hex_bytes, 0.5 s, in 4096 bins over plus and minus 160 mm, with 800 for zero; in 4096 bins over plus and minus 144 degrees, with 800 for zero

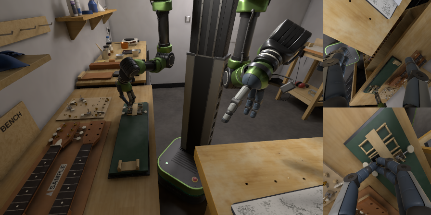R -199 485 774, 8 100 4, 88 -6 -47, 0, tips 0 -7 146, 12 8 147, -12 4 145. L 226 283 378, -24 96 -17, -78 -29 -56, 126, tips 0 75 145, 12 -74 147, -12 -74 147. Base. Camera 557, -1 56 83, 100 2 0

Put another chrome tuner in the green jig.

7FD7FA81481A7EB7E6FFF800800800800800800800800800800800800800800800000800800800800800800800800800800800800
